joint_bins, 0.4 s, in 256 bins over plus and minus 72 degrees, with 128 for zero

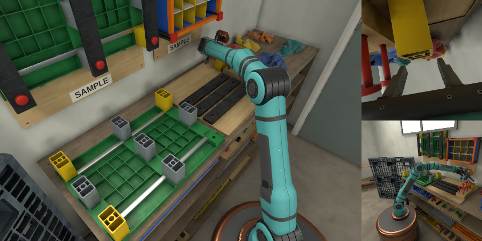R joints 25 29 77 -65 55 90, 868 -561 117, 10 -86 -50, 99 11 0, 60. Camera 88 510 788, 53 -48 -70, -67 -74 1

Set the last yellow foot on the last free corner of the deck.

128 129 131 126 127 132 138
